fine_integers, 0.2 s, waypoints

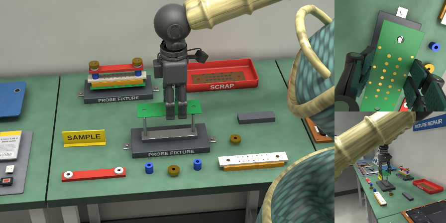R 670 -113 124, 0 0 -100, -87 50 0, 55. Camera -243 524 963, 66 -44 -61, -57 -82 -3
67033,-11257,12378,15691,-27190,-32,5492

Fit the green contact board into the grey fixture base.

66991,-11273,11980,15690,-27195,-12,4917
